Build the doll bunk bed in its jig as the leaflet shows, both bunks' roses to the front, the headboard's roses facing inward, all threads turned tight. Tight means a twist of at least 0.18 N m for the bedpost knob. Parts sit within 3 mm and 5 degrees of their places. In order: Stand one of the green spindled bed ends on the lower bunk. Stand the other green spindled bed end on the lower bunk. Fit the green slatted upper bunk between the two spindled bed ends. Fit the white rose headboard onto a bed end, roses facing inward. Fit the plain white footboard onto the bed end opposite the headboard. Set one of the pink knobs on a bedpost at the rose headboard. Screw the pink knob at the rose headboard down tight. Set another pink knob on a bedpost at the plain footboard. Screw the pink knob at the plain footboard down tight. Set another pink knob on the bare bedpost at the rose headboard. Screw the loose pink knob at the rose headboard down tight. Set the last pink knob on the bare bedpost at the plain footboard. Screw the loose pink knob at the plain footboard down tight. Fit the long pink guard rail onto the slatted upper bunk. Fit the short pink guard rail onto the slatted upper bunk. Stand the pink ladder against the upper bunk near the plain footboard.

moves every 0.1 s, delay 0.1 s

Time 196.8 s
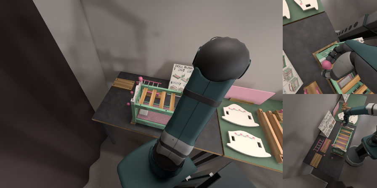C550 R588635379489580559514560421032t515523624i522571625m503570625e543534304

R506500504500440500500
R505500505500440500500m501501500
R503500506501440500500
R502500506501440500500
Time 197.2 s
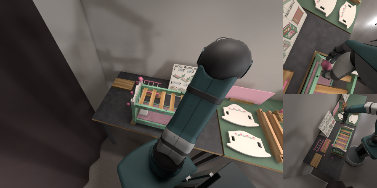C550 R588635379448580530569560460033t515523624i522570625m504571625e547536307

R501500506501440500500
R499500507500440500500
R497499507500440500500
R496500506500440500500
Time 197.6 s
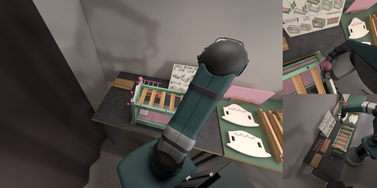C550 R588635380443580479575561527033t515523624i522570625m504571625e551540312

R496500504501440500500
R495500503501439500500
R493500502500440500500
R493500501500440500500
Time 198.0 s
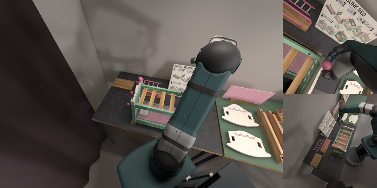C550 R588635380479580444528560575033t515523624i522570625m504571625e551542317

R493500499500440500500
R494499497500440500500
R494499497500440500500
R495500496500440500500i499500500
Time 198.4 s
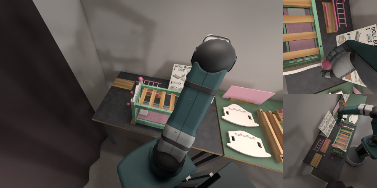C550 R587635380524580445469560574033t515523624i522571625m504571625e548541317

R497500495500440500500
R498500493499441500500
R499500493499440500500
R500500494500440500500
